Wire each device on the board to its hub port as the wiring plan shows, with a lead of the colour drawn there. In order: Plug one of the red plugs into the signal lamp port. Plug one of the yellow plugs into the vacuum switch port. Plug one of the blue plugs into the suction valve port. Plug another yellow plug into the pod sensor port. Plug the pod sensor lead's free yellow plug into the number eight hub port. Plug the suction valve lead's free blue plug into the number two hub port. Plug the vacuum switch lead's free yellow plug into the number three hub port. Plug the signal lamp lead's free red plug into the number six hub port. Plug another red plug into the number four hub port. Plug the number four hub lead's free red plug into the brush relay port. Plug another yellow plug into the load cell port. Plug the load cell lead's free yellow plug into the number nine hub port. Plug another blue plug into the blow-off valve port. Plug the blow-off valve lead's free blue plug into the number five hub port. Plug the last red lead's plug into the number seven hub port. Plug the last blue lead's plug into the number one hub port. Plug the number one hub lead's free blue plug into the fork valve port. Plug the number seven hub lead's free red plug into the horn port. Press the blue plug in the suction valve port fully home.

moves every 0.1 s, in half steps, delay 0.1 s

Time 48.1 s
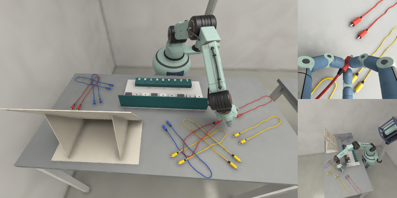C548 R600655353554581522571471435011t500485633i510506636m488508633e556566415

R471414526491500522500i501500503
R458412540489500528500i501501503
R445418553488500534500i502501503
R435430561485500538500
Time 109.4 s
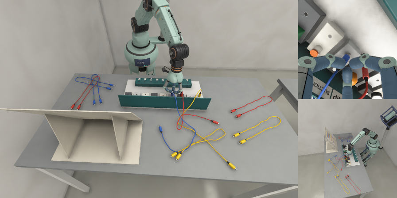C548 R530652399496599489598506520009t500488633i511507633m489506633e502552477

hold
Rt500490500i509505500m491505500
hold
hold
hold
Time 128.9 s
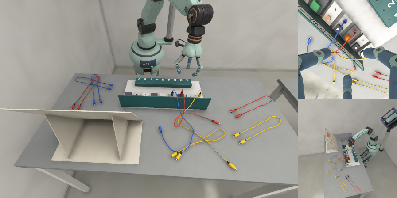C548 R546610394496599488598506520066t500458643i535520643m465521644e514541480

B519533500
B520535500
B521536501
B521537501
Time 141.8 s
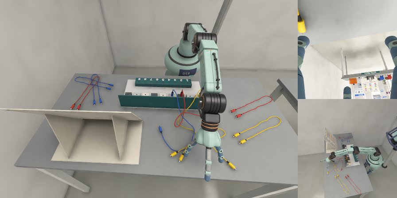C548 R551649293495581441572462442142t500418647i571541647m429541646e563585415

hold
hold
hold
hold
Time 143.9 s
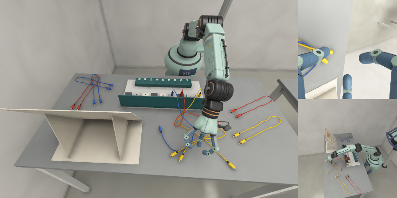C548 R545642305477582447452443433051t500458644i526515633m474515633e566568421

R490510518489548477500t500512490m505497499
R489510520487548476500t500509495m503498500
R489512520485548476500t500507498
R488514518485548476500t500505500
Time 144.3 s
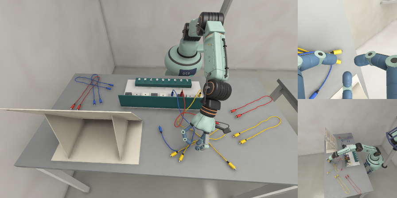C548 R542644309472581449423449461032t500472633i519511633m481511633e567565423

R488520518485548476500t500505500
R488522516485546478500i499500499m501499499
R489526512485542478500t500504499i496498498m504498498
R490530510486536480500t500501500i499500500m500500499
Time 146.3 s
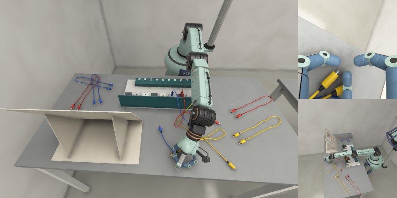C548 R528666296467581451406471515027t500479633i519510633m482511633e560610413

R508506518
R512502527
R516502530
R516498528m498500501
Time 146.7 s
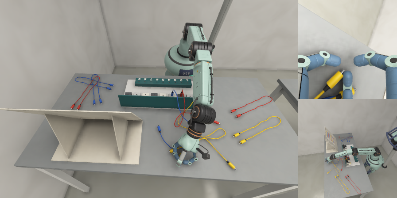C548 R530667300467580451406470515026t500479633i519510633m482511632e561595414

R515500524
R510502517
R508504510
R503506503
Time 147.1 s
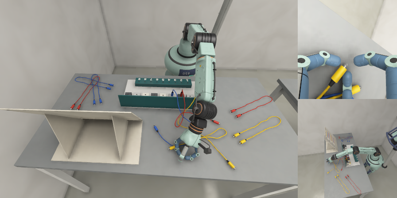C548 R533668305467580450406470515027t500478633i519510633m481511633e563585415

R502510500m501500500
hold
hold
Rm499500500
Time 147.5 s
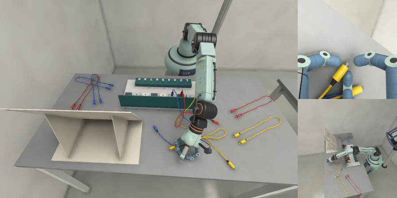C548 R533668305467580451406471515026t500479632i519510633m482511633e563585415

hold
R500502502500498500500
R501500502500496500500
R507498506500486500500
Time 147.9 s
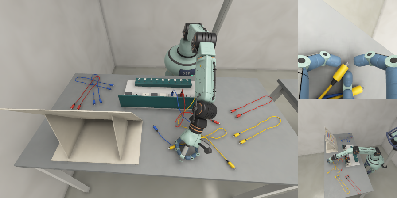C548 R533668305468581450405471514026t500479633i519510633m482511632e563584416

R514498509500474500500m498499500
R518498512500464500500
R520500513500460500500m499500500
R516498512500466500500
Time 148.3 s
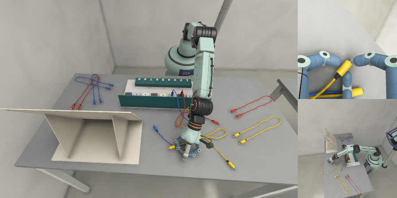C548 R537668307479581445405471494027t500479633i519510633m481510633e562579417

R512500509500474500500m501500500
R507504506500484500500m501500500
R503510503
R502510500
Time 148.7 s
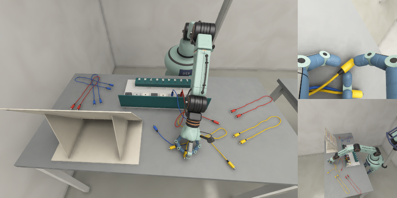C548 R539668309488580442407470479026t500479632i519510633m481511633e560575419

hold
hold
hold
Rm500499500
Rt500498501
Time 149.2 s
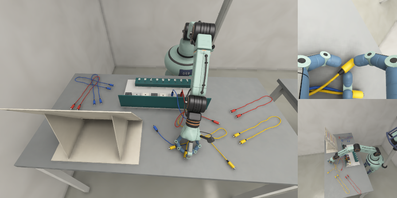C548 R539668309488580442407471478026t500480632i519510633m482511633e560575419

R500504500
R499500498
R499500496t500498501
R499502494m500499500
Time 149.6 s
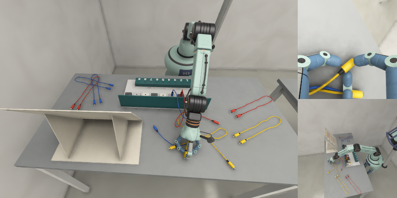C548 R539668308488581442407471478027t500479633i519510633m482511632e560575419

R499506496
R499508498
R500510500
Rm500500501
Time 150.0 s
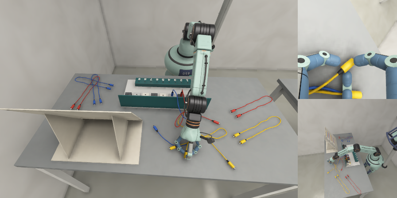C548 R539668308488580442407471478027t500478633i519510633m482510632e560576419

hold
R498508500t500499501
Rt500505501i495498500m505497500
Rt500505500
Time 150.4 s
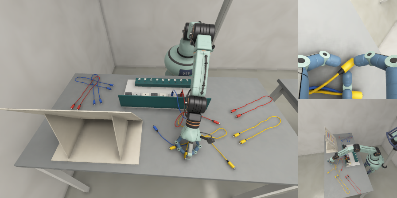C548 R539668308488581442407471478027t500479632i519510633m482510633e560576419

Rt500505500i495498500m505497500
Rt500504500i495497500m505497500
Rt500504500i495497499m505497499
Rt500499500i495497500m500500499
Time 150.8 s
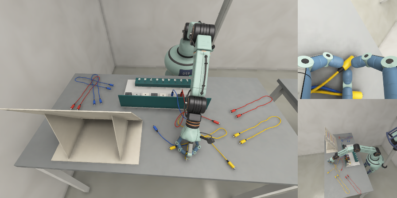C548 R539669308488581442407471478015t500484633i513508633m487508634e560576419

Rt500501499i497498498m503498497
Rt500503497i495497496m506496495
Rm506496497
Ri496498498m505496497
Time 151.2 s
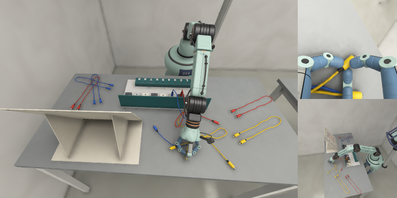C548 R539669308488580442407471478012t500484632i511506632m488508633e560576419

R500498500t500504498m506495496
R500490500
R500476500t500505497i497499499m507494495
R500464500i498499500m506494495
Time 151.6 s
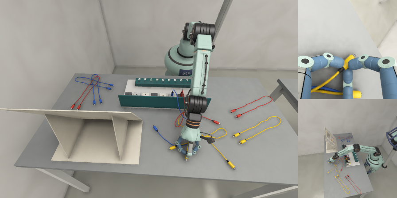C548 R539667308488581442407471478010t500485632i509505631m489508633e560575419

R500454500i499500500
R500454500
R500474500m506493495
hold
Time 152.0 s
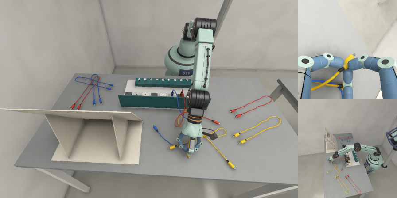C548 R539658308488580442407470478010t500485632i508505631m489508633e560570421

hold
hold
hold
Ri506503504m506492494
Ri502501503
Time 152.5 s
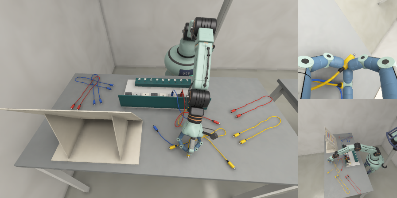C548 R539658308488580442407470478010t500485632i508505631m489508633e560570421

Ri500500502
Ri497498501
hold
hold
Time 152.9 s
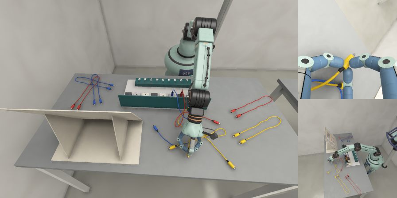C548 R539658308488580442407471478011t500484633i510506634m489507633e560570421

hold
hold
hold
R500496500i502501503
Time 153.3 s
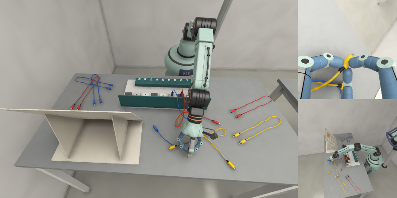C548 R539658308488580442407471478011t500484633i510506635m489507633e560570421

R499474504501506496500
R498450510502512492500i502502503
R495434521504522484500i502502503
R491428537507532479500i502502503
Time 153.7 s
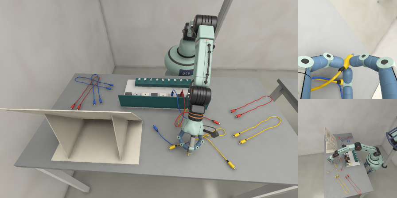C548 R539651309488581443405475484012t500484633i512507638m489507633e561565424

R488426553508540473500i502502503
R486434562509544469500i502501503
R483442572510548467500
R482450578512548468500
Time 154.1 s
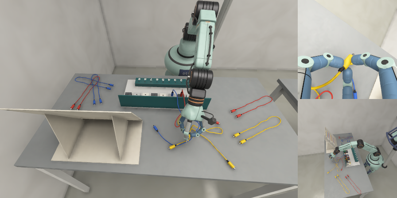C548 R537638319489586450401492509015t500484632i514509641m489507633e560554430

R482456580512548468500
R479460583512550468500
R479468583512548468500
R480474586510548467500
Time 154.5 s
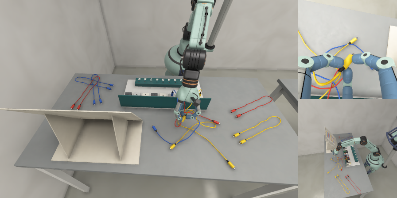C548 R533628337494591460411513544015t500484632i515509642m489507633e559543441

R477480589510550467500
R477484589512550468500
R479488592512550466500
R479494590512548466500
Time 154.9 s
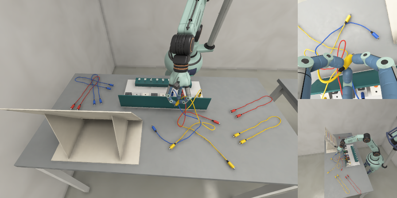C548 R529623356503594467438528573015t500484632i515509643m489507633e558534452

R477500591510550465500
R477508589510550467500
R477518589512548468500
R478526585512548466500
